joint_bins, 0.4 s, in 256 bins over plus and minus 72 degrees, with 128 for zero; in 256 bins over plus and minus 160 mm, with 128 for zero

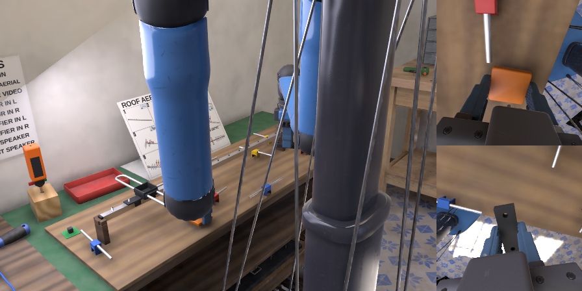R joints 43 -4 116 0 -112 -68, 316 -431 139, 0 0 -100, 44 -90 0, 27. L joints -44 1 92 0 -93 -47, 340 -34 36, 0 0 -100, -100 1 0, 56. Torso joints 797. Base. Camera -424 632 666, 66 -65 -38, -72 -70 -4

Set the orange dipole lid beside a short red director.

128 128 128 128 128 128 1 128 128 125 128 131 128 126 128 128 128 128
